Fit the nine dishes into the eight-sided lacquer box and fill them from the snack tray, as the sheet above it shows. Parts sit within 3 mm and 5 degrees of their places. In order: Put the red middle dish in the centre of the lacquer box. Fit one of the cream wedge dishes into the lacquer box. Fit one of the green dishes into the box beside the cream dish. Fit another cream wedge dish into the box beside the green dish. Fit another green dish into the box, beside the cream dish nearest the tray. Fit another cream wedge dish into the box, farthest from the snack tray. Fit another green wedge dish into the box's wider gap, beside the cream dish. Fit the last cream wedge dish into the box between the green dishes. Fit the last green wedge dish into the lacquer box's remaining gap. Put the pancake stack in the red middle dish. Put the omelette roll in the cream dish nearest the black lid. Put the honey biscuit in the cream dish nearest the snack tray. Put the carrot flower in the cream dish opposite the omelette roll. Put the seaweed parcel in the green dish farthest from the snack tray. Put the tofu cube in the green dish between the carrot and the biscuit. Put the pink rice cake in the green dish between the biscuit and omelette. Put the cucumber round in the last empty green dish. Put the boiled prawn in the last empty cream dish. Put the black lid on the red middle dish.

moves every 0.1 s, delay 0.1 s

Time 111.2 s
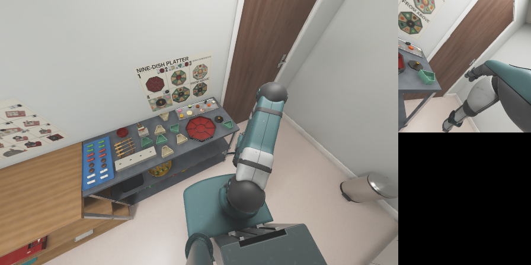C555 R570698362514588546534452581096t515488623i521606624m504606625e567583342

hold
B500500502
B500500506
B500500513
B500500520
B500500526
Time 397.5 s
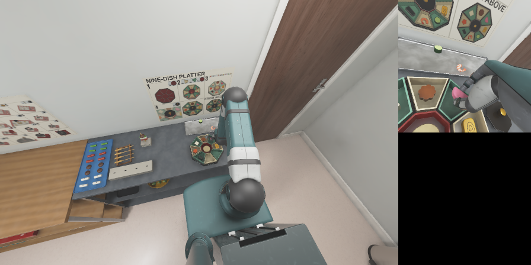C555 R530731391472595511535500594009t515529625i516562626m507544568e538594351

hold
R498501498504500500500
R496504495508500501500
R497508495507500501500
R498511498
R500512500
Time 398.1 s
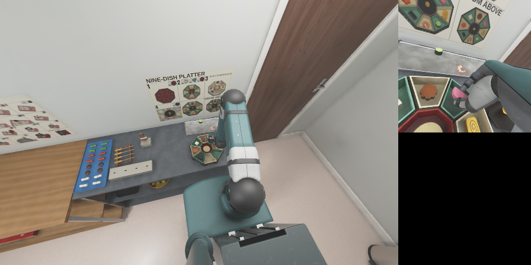C555 R529734390472594518535492593009t515529625i516562626m507544568e537600353

R500513500
R500511500
R500508500
hold
hold
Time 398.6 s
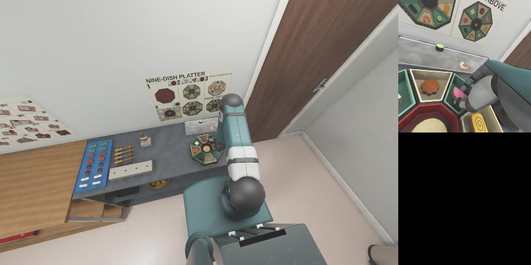C555 R529739390471594518535492593009t515529625i516562626m507544568e537605353

hold
R500500500
Rt501504499i500497499
Rt500501500i500499500
Rt500499500i500501500
Rt500496500i500503500
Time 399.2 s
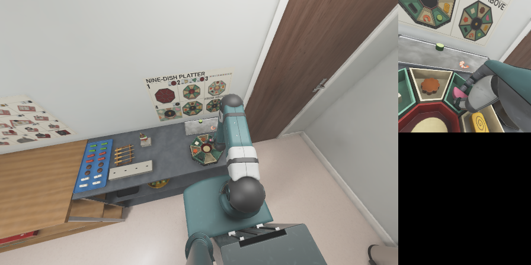C555 R529739390471594519535492593009t515529625i515563626m507544568e537605353

Rt500495500i500505500
hold
Rt500499500i500504500m500500502
Rm500499503
R500499500m500500502
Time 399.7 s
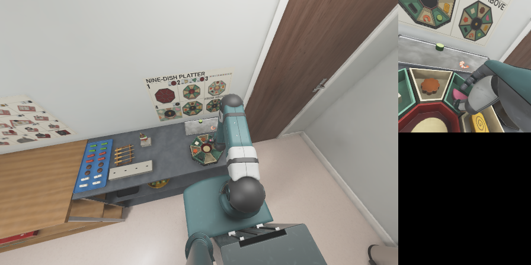C555 R529739390471594519535492593016t515525625i516568626m507544569e537605353

R500495500m500500502
R500489500m500500502
R500486500
R500487500i500499500m500500502
R500492500t500501500m500500502
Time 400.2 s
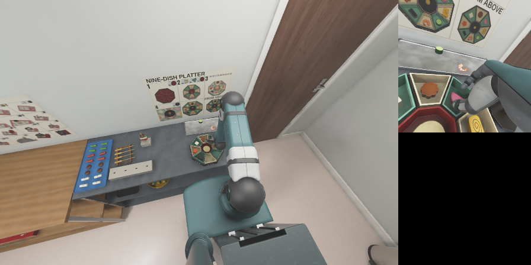C555 R529734390471594519535492593017t515525625i516569626m507543572e537600353

hold
hold
hold
R497495507500499500500t500492500i500507500
R493490518
R486491535498498501500m500500501
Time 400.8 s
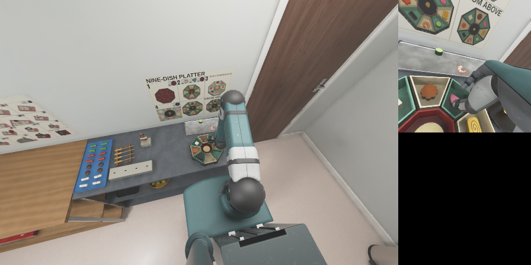C555 R528732392471594518535492594021t515522625i516572626m507543574e536597352

R479496549497497501500
R475499558497496500500
R474500562498496500500
R474499562498496500500
R475499561498497500500
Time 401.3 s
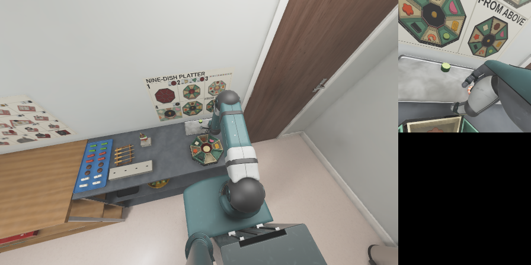C555 R518731416470594513530496595027t515518625i516575626m507543574e532600352

R476501558498497500500
R479506552498497499500
R486514535
R494520517
R499515505
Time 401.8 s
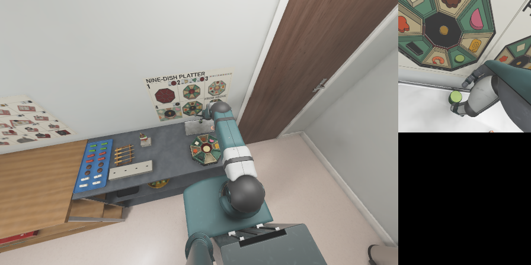C556 R506734444470595507524501597027t515518625i516575626m507543574e527621353

hold
hold
hold
R502506501
R503511501
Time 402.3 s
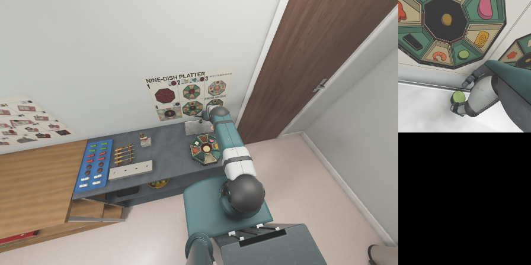C555 R506737444470595508525500597027t515518625i516575626m507543574e527623353

R502514499
R500512498
R499507494
R498502492501500501500
R497500490
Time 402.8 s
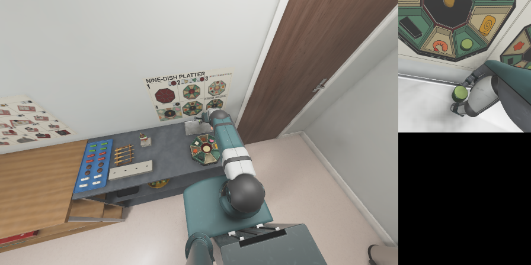C555 R507743444470595508525500597027t515518625i516575626m507543574e527628353

R497500490
R497500490
R498500490
R498498493
R499495496
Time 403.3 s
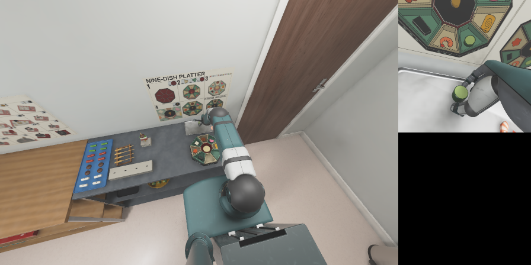C555 R505742438469595508524499597027t515518625i516575626m507543574e526623353

R499491498499500500500
R500489499
R500492500
hold
hold
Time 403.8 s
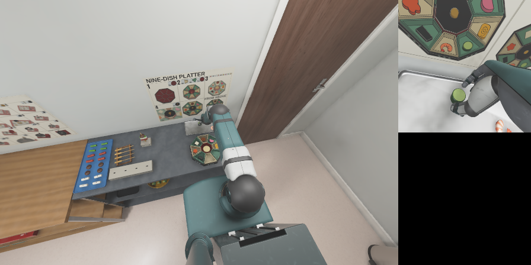C555 R505739437469595508524500597027t515518625i516575626m507543574e526619353

hold
hold
R499499501501495496500
R498499502501489491500
R497499502502483486500
R497499501502479483500
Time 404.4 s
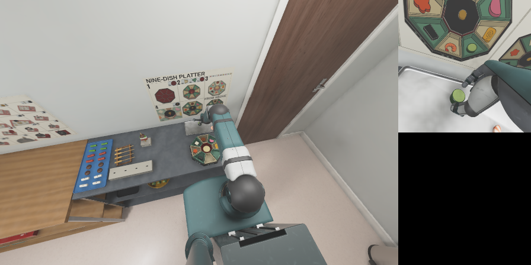C555 R505739438476597506514498599027t515518625i516575626m507543574e526619353

R497499501502477482500
R496499502502476481500
R496500501502475481500
R497500501503476481500
R498504500502480485500
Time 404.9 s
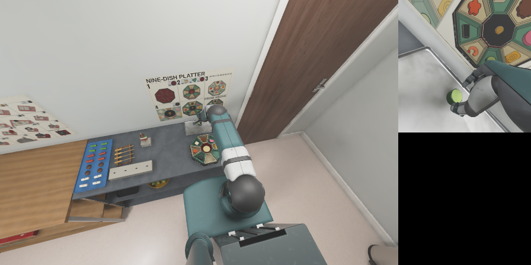C555 R505738438508600506470496595027t515518625i516575626m507543574e524619353

R498508500502485488500
R498510500501491494500
R499509500500497498500
hold
R500502500
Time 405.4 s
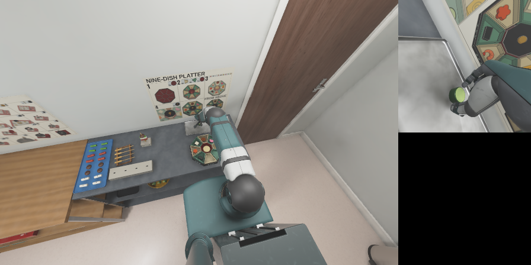C555 R504742439520597511452500588027t515518625i516575626m507543574e522624352

hold
hold
R500500499502496498500
R500501499503493495500
R499501499504492494500
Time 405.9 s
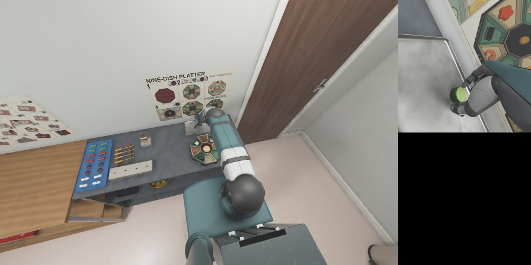C555 R504743439522597513450500586027t515518625i516575626m507543574e522624352

R499501499503492494500
R500500499502495496500
hold
hold
hold
Rt500506500i499494500
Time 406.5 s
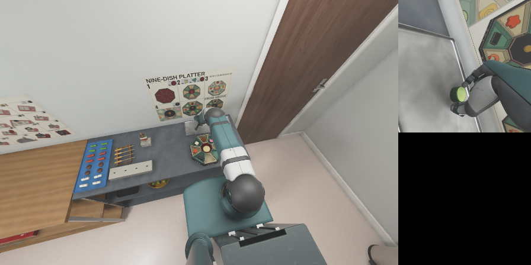C555 R504743439527594519442500581027t515518625i516575626m507543574e522624352

hold
Rt500506500i500493500
Rt500505500i500493500
Rt500501499i500497499
Rt500505499i501494498m500500498
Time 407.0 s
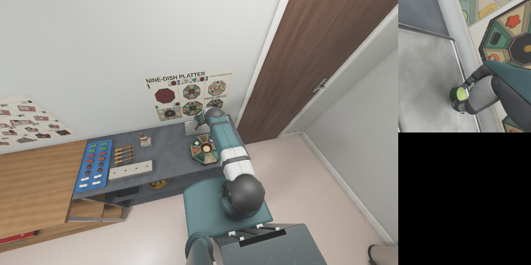C555 R504743439527595519442500582018t515523625i515569626m507543574e522624352

R500496500m500500497
R500489500m500500497
R500480500m500500497
R500473499
R505471488500501501500m500500497
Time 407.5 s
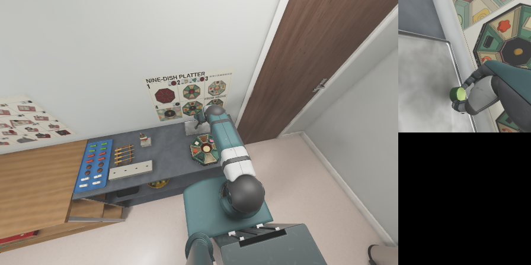C555 R504735439527594519442500582017t515523625i515568625m507543570e522616353

R513477469499503501500
R521485453499505502500
R525493444499506503500
R527499440499506503500
R528501438498507502500
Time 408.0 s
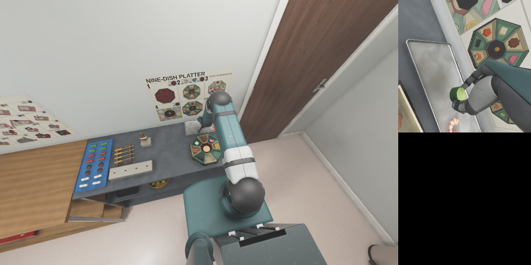C555 R512728418524595517448498585017t515523625i515568625m507543568e524599351

R528501438498507502500
R527501439499507502500
R527501439499507502500
R527502439499507501500
R527501440499507501500
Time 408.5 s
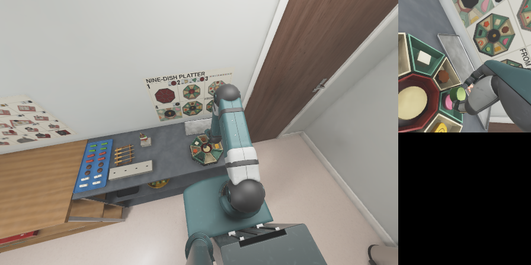C555 R527728383522597513460497591017t515523625i515568625m507543568e531589349

R526501442499507501500
R523504450499506500500t501506499m500501499
R517509463499504500500
R510510478
R505505491500501500500
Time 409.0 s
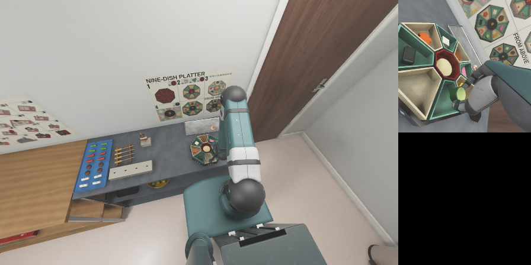C555 R536731361522597510468497595017t515523624i515568625m507544567e537593351

hold
hold
hold
R500504502499500500500
R500508502
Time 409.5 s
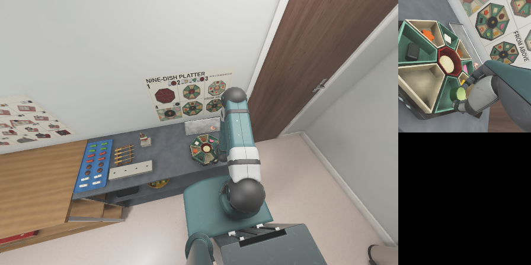C555 R537731360522597510468497595017t515523624i515568625m507544567e538595351

R500509501
R500508501
R500505500
hold
hold
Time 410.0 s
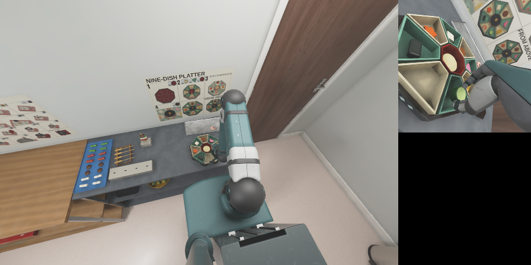C555 R537735361522597509468498595017t515524624i515568625m507544567e538598352

hold
R499499500
hold
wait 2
Rt501503500i500498500
Rt501500500i500499500
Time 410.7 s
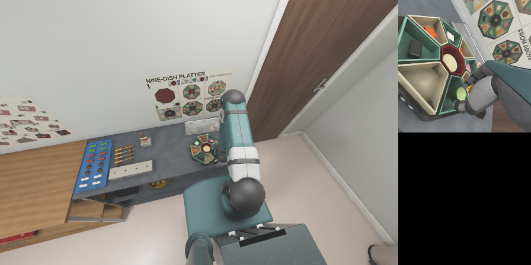C555 R537735361522597509468498595018t516523625i515568625m507544567e537598352

Rt500498500i500502500
Rt499496500i500504500
Rt499496500i500504500
Ri500504500m500500501
Rt500499500m500499504
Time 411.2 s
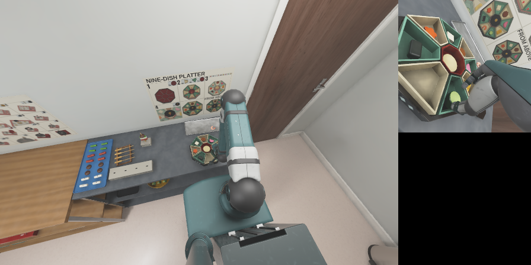C555 R537735361522597509468498595024t515519625i515572626m507544567e537598352

Rm500499505
R500496500
R500491500m499500503
R500490499
hold
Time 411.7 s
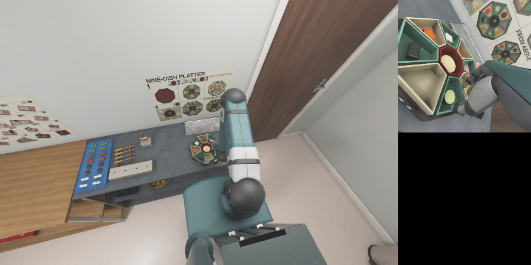C555 R537732361522597509468498595025t515519625i515574625m506543573e537595351

Rm500500501
hold
hold
R499499513500503503500t500504499i500497499
R498498528499507505500t500509499i500492499m500500498
R498498543499510508500t500504500i500497500m500501500
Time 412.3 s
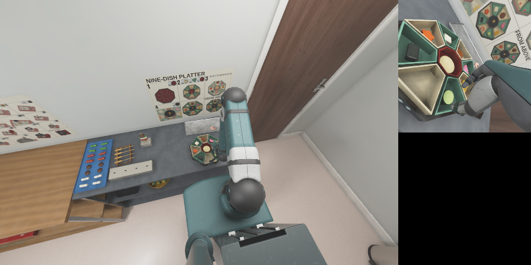C555 R536732364520598509471497596022t515521624i515573625m506543574e538593351

R497498552499512510500t501508499i501493499m500500498
R496497558498514511500t500497500i500502500m500500501
R496497561498514512500
R496497561499515511500i499504501m500500502
R497499560499514511500
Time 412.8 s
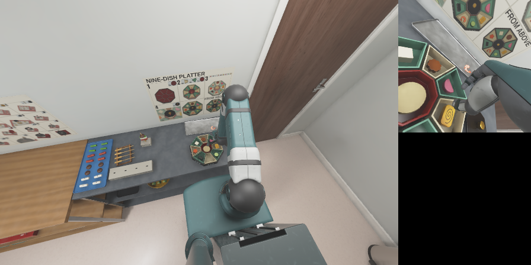C555 R534731389505600503492497600017t516524624i516570625m506543573e538591350

R497504555499513510500
R497511546499511509500
R498518527500507505500
R500521510501503502500
R501515501
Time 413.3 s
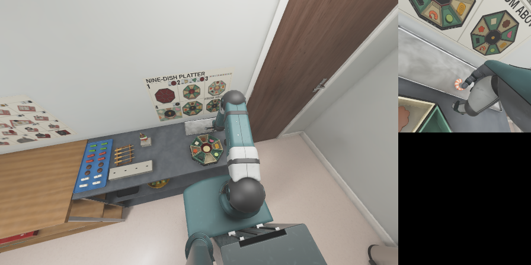C556 R532736414489599501514500599020t515522624i515572625m506543574e538603353

hold
hold
R500500499500500500500
R500500501
R504501508
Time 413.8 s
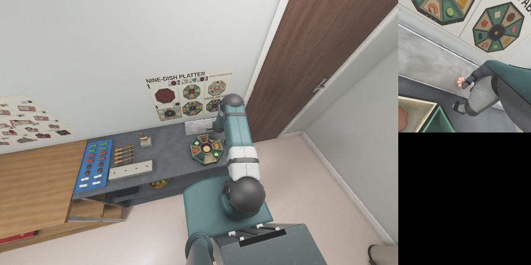C555 R532739414488599502514500599020t515522624i515572625m506543574e538605353

R508502517500500499500
R512503527499500498500
R514505532
R511510523500500499500
R506514511
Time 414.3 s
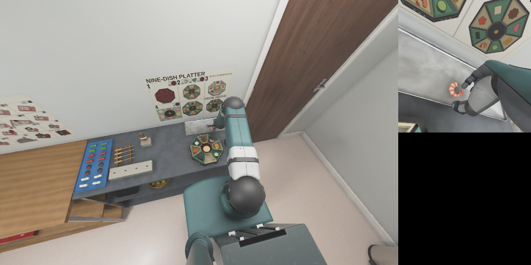C555 R537741426491600501514501599020t515522624i515572625m506543574e541612354

R502512506
R500506508
R499502510
R499501511
R498501511
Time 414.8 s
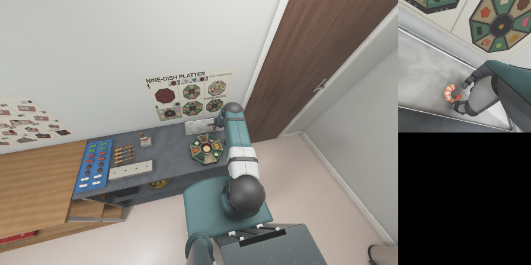C555 R538745431491600501514500599020t515522624i515572625m506543574e541618354

R498500510
R497500510
R497500510i500501500
R497498508
R498494505
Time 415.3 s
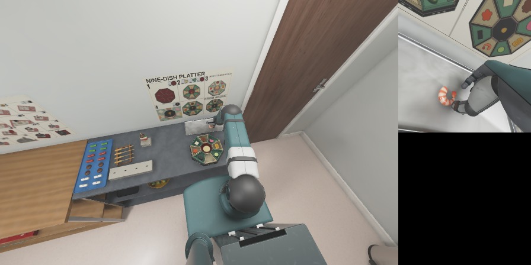C555 R536745436490600501514500599020t515522624i515571625m506543574e540621354

R499490503
R500488501
R500491500
hold
hold
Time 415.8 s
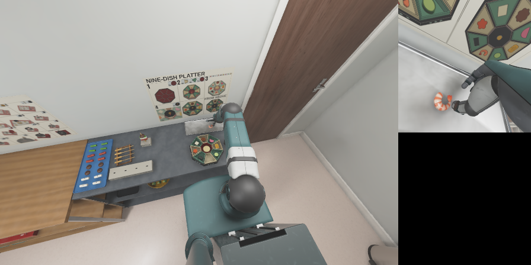C555 R536740437490600501514500599021t515522624i515572625m506543574e540618354

hold
R500493500
R500485500
R500480500
R500482500
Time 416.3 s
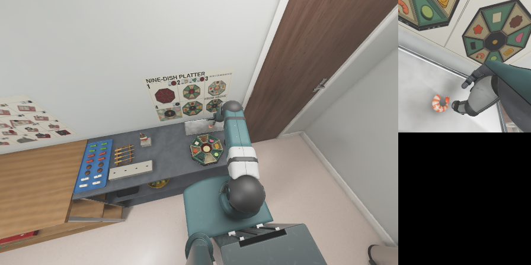C555 R536736437490600501514500599021t515522624i515572625m506543574e540615354

R500488500
hold
hold
hold
Rt500499501i500502501
Rt499492502i499510502
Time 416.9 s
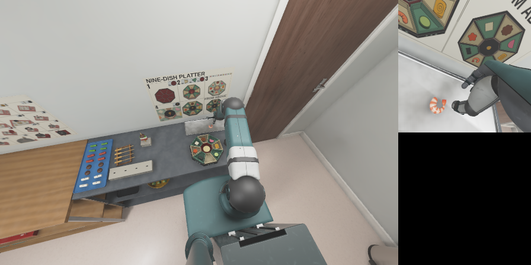C555 R536732437490600501514500599021t515522624i515572625m506543574e540610354

Rt499480502i499521501
Rt500475500i500524499
Rt501475497i501522496
Ri501513497
hold
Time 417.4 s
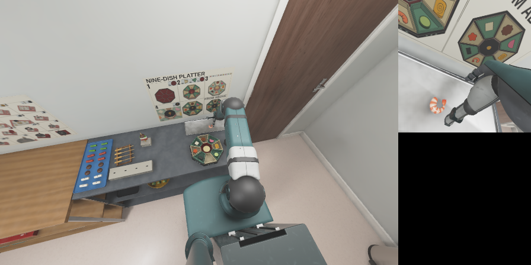C555 R536732437490600501514500599064t515493625i515601625m506543574e540610354

hold
hold
R495505494501504504500t500511501i500489502
R489510487502507507500
R485516482502509509500t500513500i500487500
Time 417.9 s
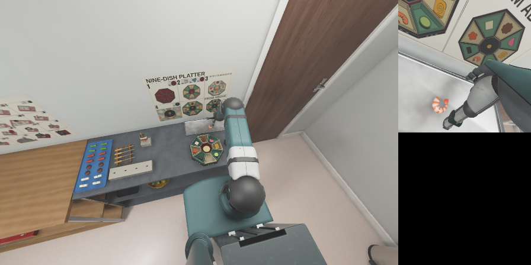C555 R534734434486599503519500598058t515497625i515596626m506543574e539610354

R485520482502509509500t500510495i500489493
R489521487501507507500t500511489i500489488
R494518493501504504500t500512484i500489484
R498511497t501510487i501490489
Rt501512492i501490494
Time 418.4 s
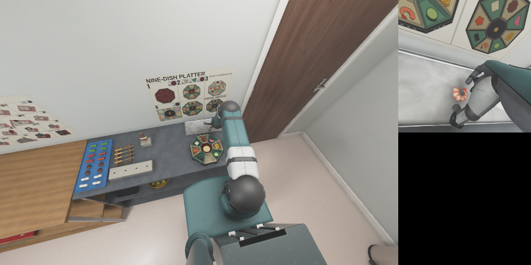C555 R529743429476597507529500596032t516514611i516578611m506543574e537615354

Rt501510497i501491498
Rt501510499
Ri501495500
Rt499496499i500498499
Rt499501498i501493497m500500497
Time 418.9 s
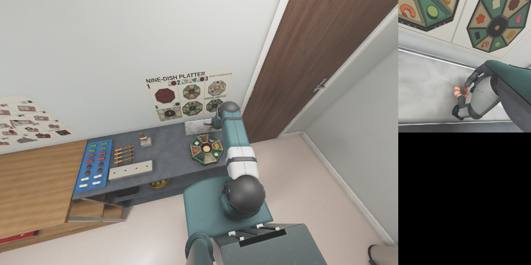C555 R529743429476597507529500596013t517527607i517567608m506543574e537616354

Rt500501500i500498500m500501500
Rm500500501
Ri500501501
R500496500t501504498i501495498m500500499
R500490500t500502499i500498499m500500499
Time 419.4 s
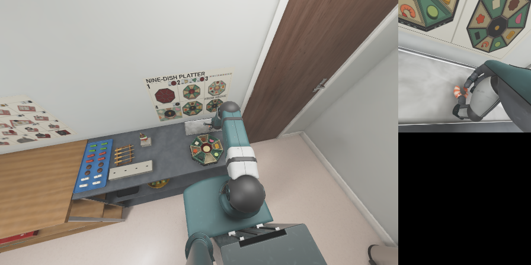C555 R529743429476597507529500596011t517528606i518565607m506543574e537616354

R500485500t500500501i499501501m500501500
R500484500t500499501m500500501
R500488500
R500495500i500501500
hold
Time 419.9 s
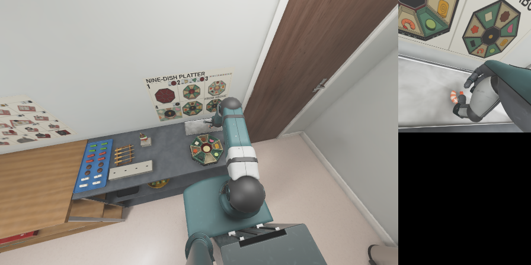C555 R529737429476597508529500596010t517529606i518565608m506543574e537610354

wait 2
Rt500499502i499502503
Rt501492510i498510512
Rt500478517i497526517
Rt498466515i498534512
Rt498471507i500527503
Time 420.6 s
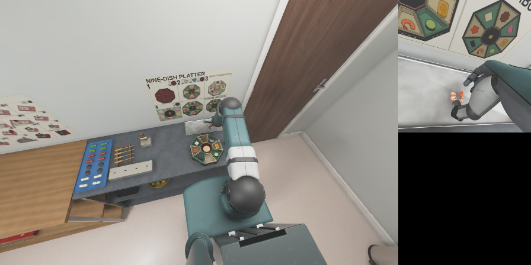C555 R529737429476597507529500596045t517508624i514592626m506543574e537610354

Rt498482500
Rt499491498i501504499
hold
hold
R500502499501504503500t500504501i500495501
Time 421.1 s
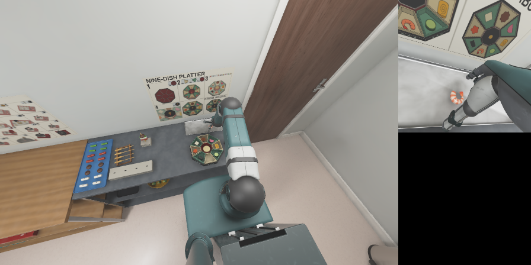C555 R529737429476597507529500596071t515488623i515605624m506543574e537610354

R500504498502508506500t500511501i500489501
R501505498502510508500t500514501i500487501
R501505498502509508500t500512500i500487500
R501503499502506505500t500511500i500487500
Rt500512500i500487500
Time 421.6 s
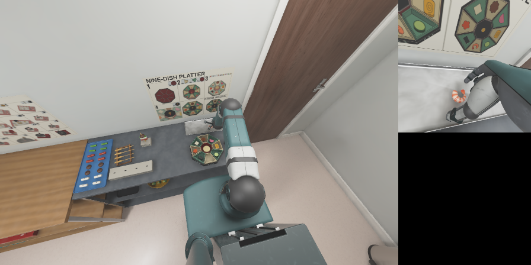C555 R529739428467593515542501591045t515505624i515586625m506543574e538612354

R500500500t500513500i500488500
Rt500511500i500488500
Rt500509500i500488500
Rt500509500i500490500
Rt500509500i500495500
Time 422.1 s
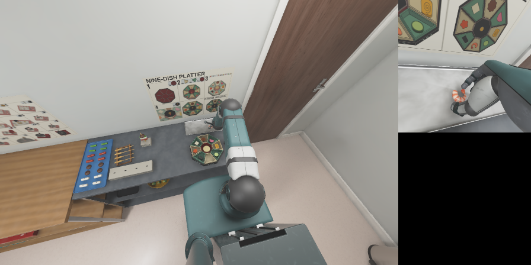C555 R529739428467593515542501591021t515520625i515569625m506543574e538612354

Rt500501500
Rt500509498i501489497m500500498
Rt500502500i500499500m500501500
Rt501510498i501492498m500500499
R500496500t499498500i499504501m500500501
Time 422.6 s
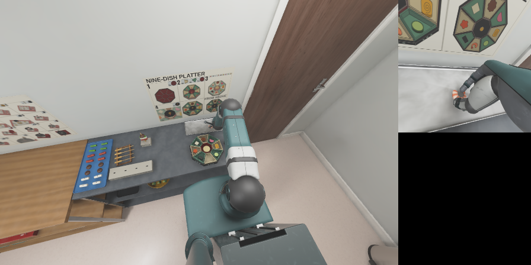C555 R529739428467593515542501591009t515529624i516561624m506544573e538612354

R500490500t500506499i500495499m500500499
R500486500t499498501i499505501m500500501
R500485500
R500489500
R500494500
